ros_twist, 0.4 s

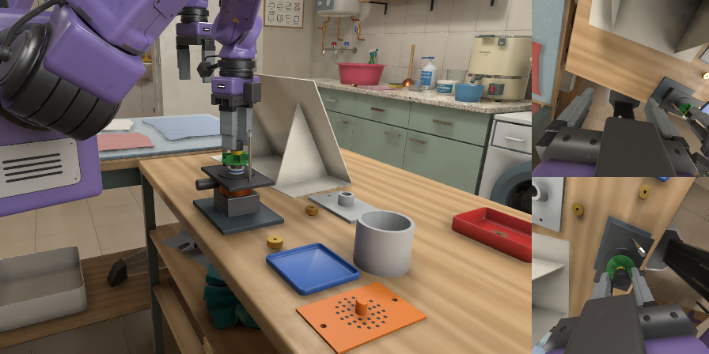R 408 -117 155, 0 0 -100, -95 -30 0, 39. L 490 145 259, 0 0 -100, 0 -100 0, 94. Base. Camera -65 -711 328, 65 70 -31, 74 -68 2

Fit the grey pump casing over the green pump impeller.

right_twist: {linear: {x: 0.000, y: -0.001, z: 0.046}, angular: {x: 0.00, y: 0.00, z: 0.00}}
right_gripper: {position: 0.039}
left_twist: {linear: {x: 0.000, y: 0.000, z: 0.000}, angular: {x: 0.00, y: 0.00, z: 0.00}}
left_gripper: {position: 0.094}
cmd_vel: {linear: {x: 0.000, y: 0.000}, angular: {z: 0.000}}
